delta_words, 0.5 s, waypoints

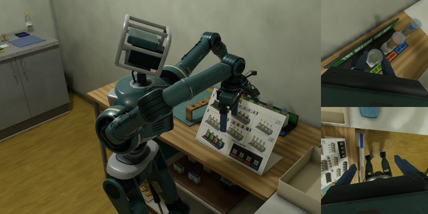R 216 627 978, 0 100 0, -48 0 -88, 110. L 521 940 1689, 64 76 -6, -11 1 -99, 37. Base. Camera 1073, -2 50 87, 100 4 0

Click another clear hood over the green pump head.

R right 0 L down 11 near 1 tipaway 0 close 11 B500500500
